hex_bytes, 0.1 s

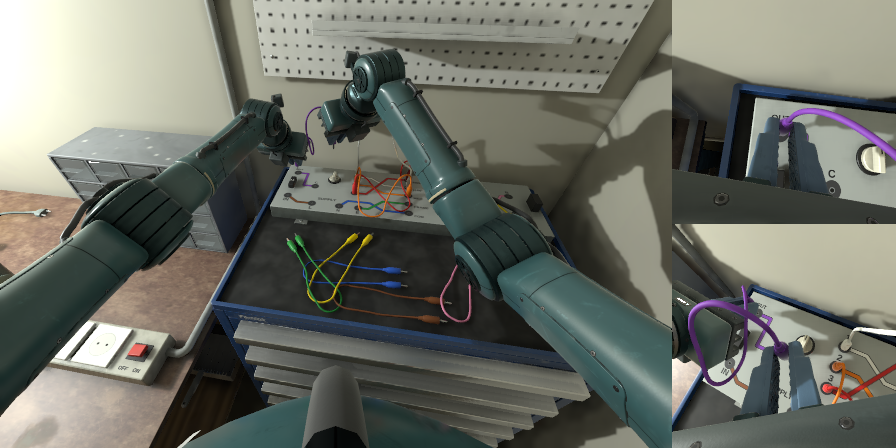R -1 290 581, -31 76 58, 89 1 46, 10. L -104 388 655, 16 78 60, 96 0 -26, 10. Base. Head 0 43. Camera 1426, 0 68 73, 100 0 0

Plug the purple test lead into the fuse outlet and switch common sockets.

800800800800800800FFF7F0803819800800800FF7800800800800800
